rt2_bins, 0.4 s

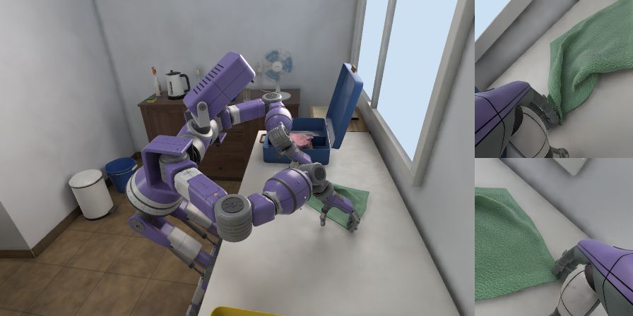R 622 -154 19, -4 -5 -100, 99 9 -4, 70, tips 15 4 125, 21 89 125, 4 89 125, -13 90 122. L 491 115 21, -10 13 -99, -99 -11 8, 38, tips 15 -21 124, 22 -73 125, 4 -73 125, -13 -74 121. Base. Camera 499 -897 690, -23 84 -49, 97 22 -7

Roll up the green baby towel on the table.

0 120 124 128 128 128 128 70 128 128 128 128 127 128 128 128 128 128 128 128 114 129 128 128 128 128 156 128 128 128 127 129 128 128 128 128 128 128 128 128 128 128
